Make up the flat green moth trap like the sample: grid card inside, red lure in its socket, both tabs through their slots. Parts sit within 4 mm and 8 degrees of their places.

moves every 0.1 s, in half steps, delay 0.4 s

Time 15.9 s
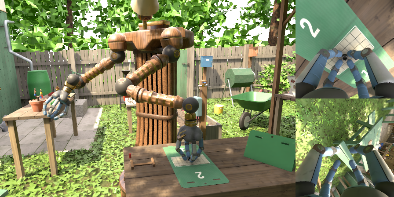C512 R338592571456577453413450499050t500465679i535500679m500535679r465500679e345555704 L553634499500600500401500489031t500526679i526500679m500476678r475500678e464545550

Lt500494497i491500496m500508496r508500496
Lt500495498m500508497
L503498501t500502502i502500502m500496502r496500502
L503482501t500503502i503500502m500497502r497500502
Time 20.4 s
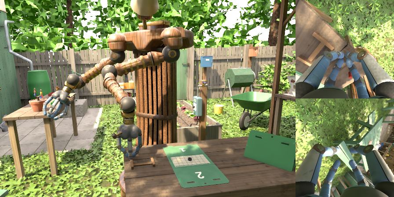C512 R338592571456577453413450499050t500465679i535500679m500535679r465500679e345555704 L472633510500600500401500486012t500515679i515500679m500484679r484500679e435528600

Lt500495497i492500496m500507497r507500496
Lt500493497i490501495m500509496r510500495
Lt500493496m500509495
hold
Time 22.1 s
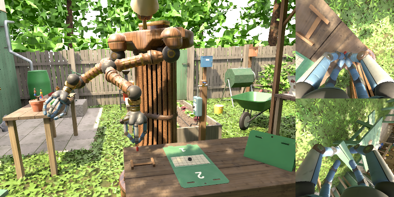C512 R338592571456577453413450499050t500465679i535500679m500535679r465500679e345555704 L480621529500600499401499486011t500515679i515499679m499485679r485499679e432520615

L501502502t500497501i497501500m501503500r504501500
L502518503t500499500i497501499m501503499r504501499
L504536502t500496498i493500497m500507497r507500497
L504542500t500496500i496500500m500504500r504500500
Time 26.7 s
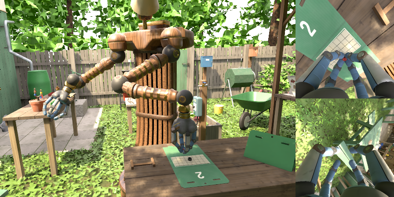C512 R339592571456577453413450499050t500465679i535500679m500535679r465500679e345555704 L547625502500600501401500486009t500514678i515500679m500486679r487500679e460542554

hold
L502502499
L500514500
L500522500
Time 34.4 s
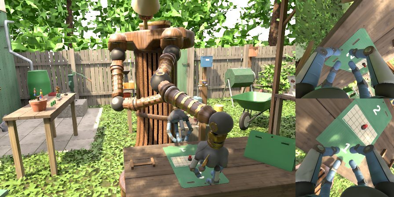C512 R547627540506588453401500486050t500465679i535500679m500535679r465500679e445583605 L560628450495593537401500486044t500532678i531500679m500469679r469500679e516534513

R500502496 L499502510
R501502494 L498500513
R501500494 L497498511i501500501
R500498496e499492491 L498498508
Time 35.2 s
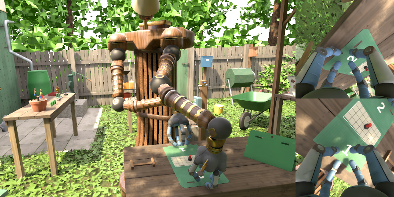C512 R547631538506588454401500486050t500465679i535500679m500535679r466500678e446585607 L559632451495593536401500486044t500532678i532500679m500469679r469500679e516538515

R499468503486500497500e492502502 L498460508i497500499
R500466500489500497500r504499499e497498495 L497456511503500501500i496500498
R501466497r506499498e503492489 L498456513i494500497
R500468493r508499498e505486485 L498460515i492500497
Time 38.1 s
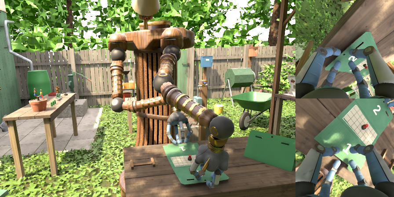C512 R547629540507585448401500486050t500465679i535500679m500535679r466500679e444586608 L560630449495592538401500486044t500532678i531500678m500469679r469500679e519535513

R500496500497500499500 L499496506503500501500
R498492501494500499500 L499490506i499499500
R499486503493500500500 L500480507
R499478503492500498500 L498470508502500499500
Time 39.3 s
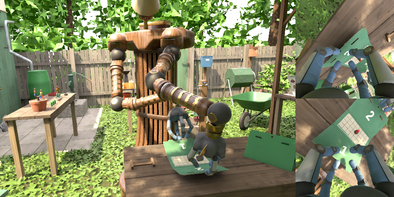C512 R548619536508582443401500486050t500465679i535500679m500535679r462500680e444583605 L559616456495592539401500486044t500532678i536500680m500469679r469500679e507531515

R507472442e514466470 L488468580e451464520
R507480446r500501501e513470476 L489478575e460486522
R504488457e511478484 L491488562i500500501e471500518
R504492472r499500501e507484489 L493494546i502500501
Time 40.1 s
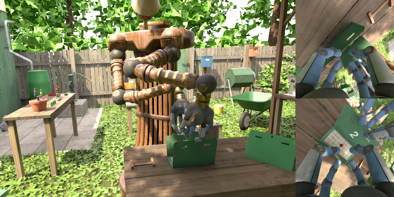C512 R550603514507582444401500486050t500465679i535500679m500535679r468500678e451568591 L555595484494592539401500486044t500532678i527500677m500469679r469500679e480516525

R495506541r498500501 L507510454
R494512551 L507516439i503500501
R492522556r498500500 L510526433
R492526556r498500500e484528524 L510534433e566510466
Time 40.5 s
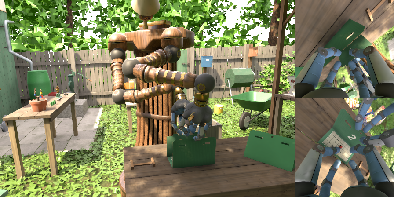C512 R551602513508582443401500486050t500465679i535500679m500535679r467500679e451568591 L554595486495592540401500486044t500532678i529500678m500469679r469500679e479516525

R494528551r498500500e486524520 L507534442498500501500
R493524542e491520520 L506528452t500498500i498500499m500501500r501500500
R494512539499496503500r500500501e492514514 L505516459497504502500t500497499i492500497m500506498r506500498
R493500542500490507500r501500500e491508508 L505502459496510505500t500490496i482500492m500515493r515500493
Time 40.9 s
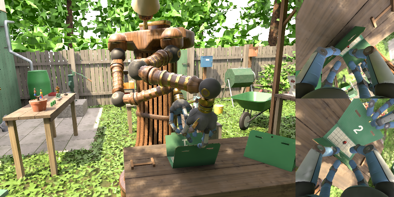C512 R550604521508582443401500486050t500465679i535500679m500535679r466500679e448574596 L556598475495591541401501486044t500532678i532500680m500469679r469500679e489518520

R493502549498484513500e488504503 L505498455494520509500t500497500i495500500m500503500r504500500
R494506551497476518500 L506498449494528513500t500496502i499500502m500500502r500500502
R494508551498472520500 L507500446494530513500t500501503i503500504m500497504r497500504
R494510548498472520500 L508504448494532513500t500496501i498500502m500503502r501500502
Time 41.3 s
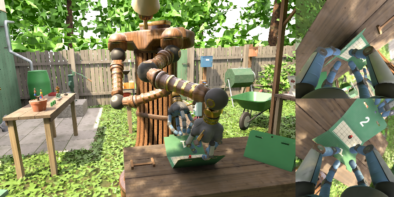C512 R548610532508582443401499485050t500465679i535500679m500535679r464500679e445579600 L558606461495591541401500487041t500530678i531500679m500470678r470500678e501520515

R495516541499472522500 L505512459495532515500t500495500i496500500r504500500
R495522534499472522500e488490491 L504522472495532515500t500495500i495500500m500505500r505500500
R496532524498472520500e485488488 L503536486494532513500t500495500i495500500m500505500r505500500
R497540514498472520500 L501546497494532513500t500497499i495500498m500505498r504500498
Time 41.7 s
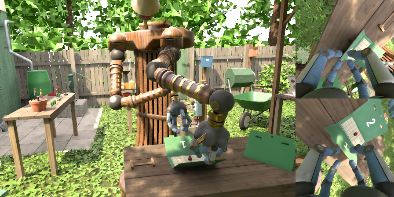C512 R546611543508581443406487468050t500465679i535500679m500535679r465500679e441580601 L560606449495592540401492506031t500525679i525500679m500474678r475500678e512519511

R499544506498472520500 L498552504495532515500t500489495i485500492m500516492r515500492
R499544498497474518500 L499550506496530512500t500499500i499500500m500501500r502500500
R500538500499478514500e494488490 L500542507496524509500t500496498i494500498m500505498r505500498
R498526501499484510500e495488489 L499528506496518509500t500498499i496500498m500504498r503500499
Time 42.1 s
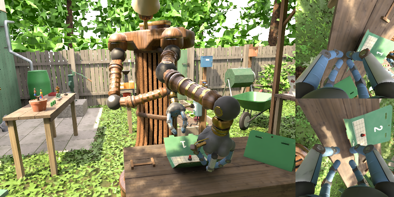C512 R545617550508582443418472449050t500465679i535500679m500535679r465500679e438579600 L561611442495592539407482531021t500520679i520500679m500479679r479500679e523522509

R499512503500492504500 L500512504498510504500t500503501i504500502m500496502r497500502
L500502504m500495503
R499498503500500500500 Lt500504502
hold
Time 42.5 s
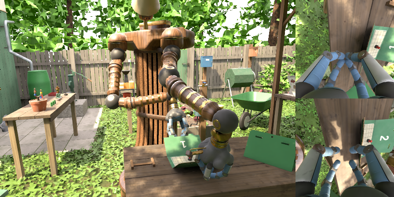C512 R545627550508582443435461435050t500465679i535500679m500535679r465500679e437577598 L561623442495592538418475551009t500515677i514500677m500486677r486500677e527528509

R500496500 L499494506
R503488489 L497486518e484490501
R504478476 L495476534
R504474472 L492466540
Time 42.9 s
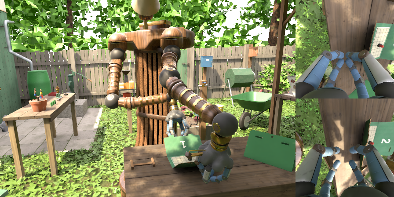C512 R545628550508582443438459433050t500465679i535500679m500535679r465500679e436576598 L561625442495593537421474555015t500517678i517500678m500483678r483500678e527529510

R503474475 L493460542
R504474472496500500500 L493458546
R506478471494500499500i501500500m500501500 L495464553
R505484474492500498500 L494472555r499500501
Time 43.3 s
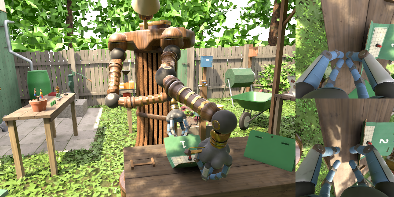C512 R546626547508582443438459433050t500465679i535500679m500535679r465500679e437575596 L560623445495593537421474555016t500518679i518500679m500483679r483500678e520527510

R501490476490500499500t500497500i504500500m500504500r497500499e498490489 L493478554e459492513
R501496478487500498500i505499500m500505500e498492492 L492488552r499500501e465494512
R501498478485500498500i506499501m499505501r497500500 L493494549
R504498479485500498500t500496500i509498501m498509501r495500500 L492504552
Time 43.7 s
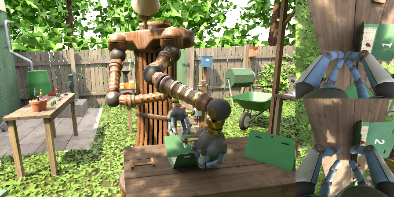C512 R547621540508581442438458434050t500465679i534500679m500534679r465500679e439572594 L559615455495593536421474555016t500518679i518500679m500483679r483500678e505523514

R503498475485500498500i509498501r497500500 L491512555
R503500467485498498500t500493500i512498500m499512500r493500500 L492526556
R505504462483498496500t500497500i508499500m499507500r497500500 L493536554
R505506462485500498500t500493500i511500500m500510500r492500500e504496495 L495538541r500500499e488522512
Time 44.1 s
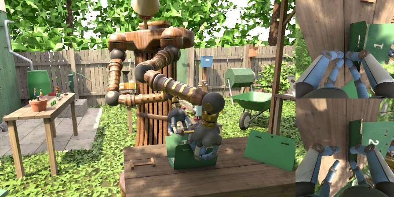C512 R548620534509575434437453438054t500462679i536501678m501536678r462500678e438571593 L557612466495593536421474555016t500518679i518500679m500483679r482500679e495522518

R504506469487500498500i509500500m500504500e506494494 L497534530e497516507
R503504482492500498500i507501500m501501500 L498518515
Rm501498500 L498506508
R499498503i502501501 Lr499501501
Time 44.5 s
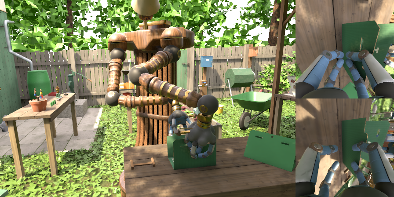C512 R549619528510568427437448443069t500457679i546499679m499546679r458500678e438571593 L556616476495593537421474555015t500518679i518500679m500483679r482500679e487526523

Ri500501501 L499498503t500501501
Ri499502501
Ri498502501
R500498500i498502500 L501504502501500502500r499501501
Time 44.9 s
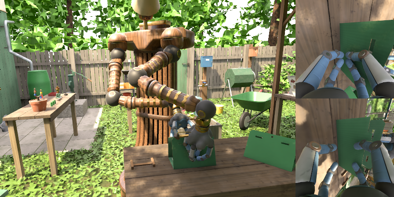C512 R550621522511562422436444447079t500452679i554499678m500550679r451500678e439570592 L555623481495593537421474555015t500517678i518500679m500483679r483499678e486528524

R499500498498500501500t500499500i498502500 L503510501501502502500
R500502493 L503512501
R503502489497500499500t500498500m500501500r498500500 L501510502
R503502486494502499500 L501508502500500500500r498500500
R504504483493502500500t500497500i502500500m500503500r497500500 L501506502
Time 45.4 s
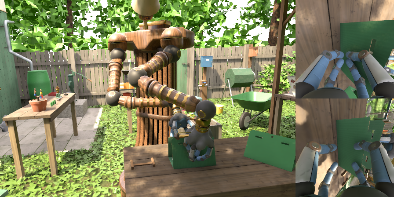C512 R550621522511562422436444447078t500452679i552500679m500549679r451500678e439570592 L555623480495593537421473555015t500518679i518500679m500483679r483500679e487528524

R507506477493500500500t500498500 L501504502502500499500
R507508472492500498500t500497500i504500500m500504500r497500500 L501504502r498500501
R506508468489500497500i504500500m501504500e516492495 Lt500501500
R508508467490500499500i504500500 L499500503
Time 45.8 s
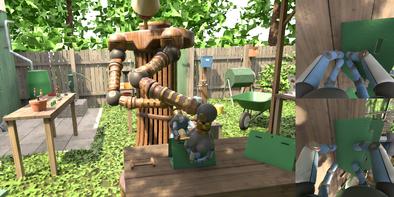C512 R550621519511560420436443449080t500450679i551501679m500549679r450500678e440570592 L556626480495592538421473556015t500517679i518500679m500483679r483500679e488530524

R506504480494500499500m501503500 L499500503
Ri501499500
hold
Ri499499500m500501501
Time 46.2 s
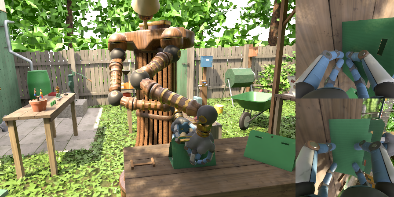C512 R552623512511554417435440453086t500447679i553501679m500552678r447500679e443570592 L556627480495592539421472555015t500517679i518500679m500483679r482500679e489531523

R498498501
L499498503498502501500
Ri499500500 L500498507496502500500
R499500503 L497498511492500498500
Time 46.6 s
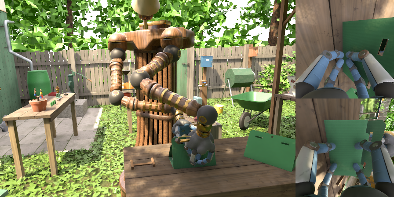C512 R553624509511552415434440455088t500446679i555500679m500554678r446500679e445569592 L556627480495592539421473555016t500518679i518500679m500483679r482500679e489531523

L497498511487500498500
L497496511483500499500t500501501r499501501
R500498500 L498496513480500498500
R499500498498502501500m500499500 L498498513477500497500
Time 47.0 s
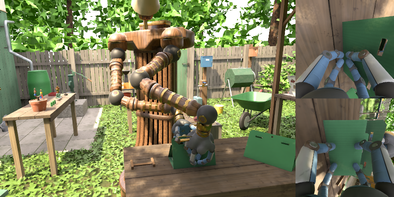C512 R553624509511552415434440455089t500446679i554500679m500555679r446500679e445569592 L556627480495592538422473556015t500518679i518500679m500483679r482500679e488531524

R500502496493502500500 L498500515477500497500e464496525
R500504496489500497500 L497502518479500496500e467496523
R499506491487500498500 L497504518483500496500
R499510484490500499500t500499501 L499506517489500497500
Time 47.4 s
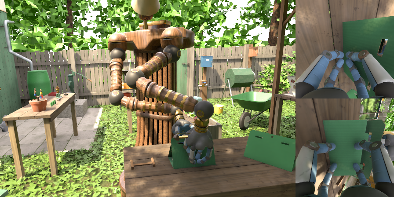C512 R553624509511552415435440454089t500447679i554500679m500555679r446500679e445569592 L556627481496596526422481559015t500518679i518500679m500483679r482500679e482530528

R499510479491500501500r500499501 L500510519t500504502r496505502
R499512475491502501500t500497502r500498502 L500512519t500506503r495506502
Rt500496502r500497502 Lt500508504r493507503
Lt500510505
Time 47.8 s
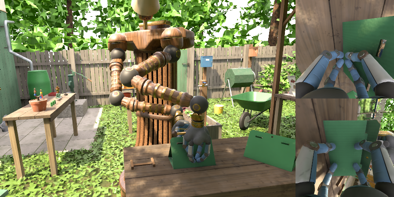C512 R553624510511547413434438458087t500447678i554500679m500554679r446501678e445571593 L556627483499599510421493561013t500515678i518500679m500483679r484497678e474529533

R495504480494502499500t500494503r500495503 L502510511t500512506r492509504
R494500487497502499500t500493503r500494503 L502506503t500513506r491510504
R496500493498502501500t500493503r500494503 L503502501t500513506r490511504
R497498499498502501500t500494502 L501500497t500513505r491511503
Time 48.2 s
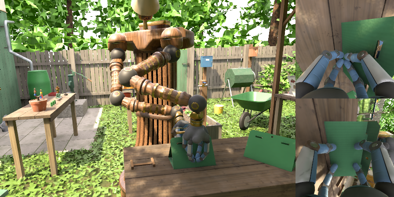C512 R553625510511547412434437458085t500450678i554500679m500554679r446503677e446571593 L555627484500600508422495562010t500512676i518500679m500482679r486494677e473529534

R497498502500500500500e498494497 L499498498r491509503
R499498506 L499496498503500501500t500508503
R499496506t500497500r498498500 L499496498507500500500t500505502r495504501
R500496507t500499499 L499498498508498502500t500502501
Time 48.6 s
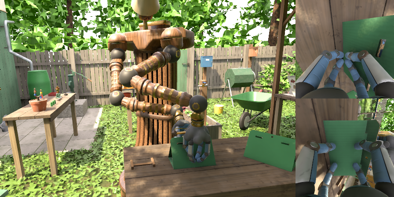C512 R553624509511549414434438457088t500447679i554500679m500554679r447500679e445571593 L556627482499600509422494562015t500517678i518500679m500482679r484499679e474529533

Rt500501498r498500499 L500498500506498501500t500499500r498502500
Rt500504499r500502499 Lt500494498r502497499
Rt500504499r500503499 Lt500492497r505494499
hold
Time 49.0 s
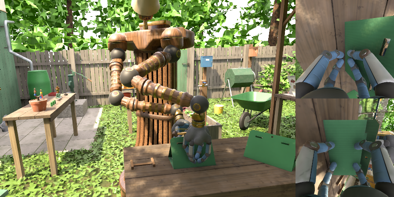C512 R552624510511550414434439456093t500442681i554500679m500554679r447497680e445570592 L556626481499599511422492562024t500525682i518500679m500482679r478506681e475529532

Lr504496499
Rr500501500
L498498501
L497500499
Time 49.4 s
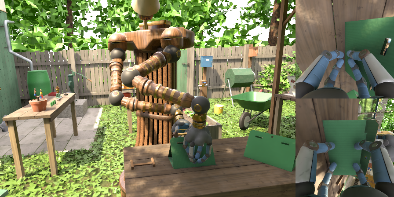C512 R552624510511549414434438457090t500445679i554500679m500554679r446498679e445570592 L556626481498599514421490561019t500521680i518500679m500482679r478504680e476529531

hold
L499498503
hold
hold
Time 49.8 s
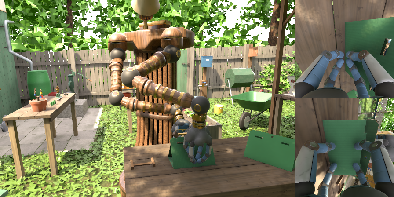C512 R552624510511549414434438457089t500446679i554500679m500554679r446500679e445570592 L556626481498599514421490561016t500518679i518500679m500482679r482500679e476529531

R496486524504500500500t500499500i501500500 L502488487t500503500i503500500m500497500r498500500
R492470545510500501500t500498500i502500500m500502499r498500499 L504478469t500502500
R491448557515500502500e480490491 L506460456t500508500i508500500m500492500r492500500e525478475
R493430565521500504500t500498500i503500500m500503500r497500500e483482484 L506444452t500502500i503500500m500498500r498500500e525468473
R492418564521500504500t500498500e490478480 L506428456t500506500i507500500m500493500r493500500e520462476
R493412558521500504500t500497500i503500500m500503500r497500500e496474479 L505422466t500502500i502500500m500497500r498500500e515462479
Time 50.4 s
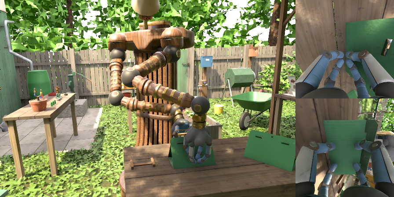C512 R552623512511550414434439456089t500446679i554500679m500554679r446500679e444571593 L556626479498599514421490561017t500518679i518500679m500482679r482500679e477529531

R493410554521500504500e504470479 L503420470t500507500i508500500m500492500r492500500e515462482
R494414551521500504500t500498500i503500500m500503500r497500500e509472480 L503428475t500502500i502500500m500498500r498500500e516466483
R495434541517500504500e511478484 L503446482t500506500i507500500m500493500r493500500e513474487
R497456530511500503500m500501500e510484489 L503464489t500510500i510500500m500490500r490500500
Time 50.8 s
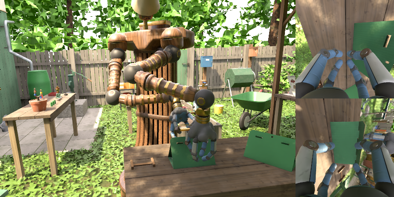C512 R550609525511562422436445447094t500443679i557500679m500557679r443500679e439568590 L558615469498599514421490561027t500524679i523500679m500477679r477500679e481522526

R501476516 L501482497t500511500i511500500m500489500r489500500
hold
hold
hold
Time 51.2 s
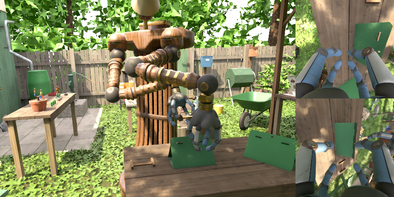C512 R549593536510573432437451439099t500441679i559500679m500559679r441500679e440563586 L558600463498599514421490561038t500529679i529500678m500471679r471500679e483514523

L499498503
hold
hold
hold
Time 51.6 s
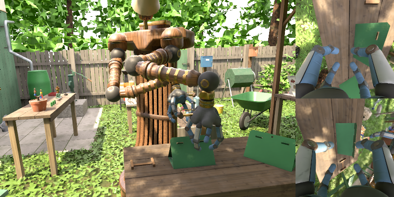C512 R549590538509574434437452438099t500441679i560500679m500560679r440500679e441562586 L559598462498599514421490561059t500540679i539500678m500461679r461500679e483513522

hold
hold
hold
hold
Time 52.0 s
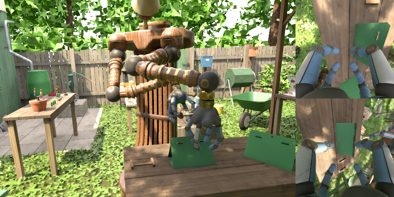C512 R549590538509574433437452438099t500441679i560500679m500560679r440500679e441561586 L559598462498599514421490561060t500540679i540500679m500460679r461500679e483513522

hold
hold
hold
hold
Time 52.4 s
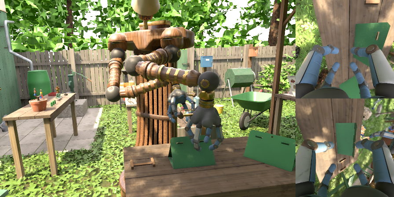C512 R549590537509574433437452438099t500441679i560500679m500560679r440500679e441561586 L559598462498599514421490561060t500540679i540500679m500460679r461500679e483513522

done
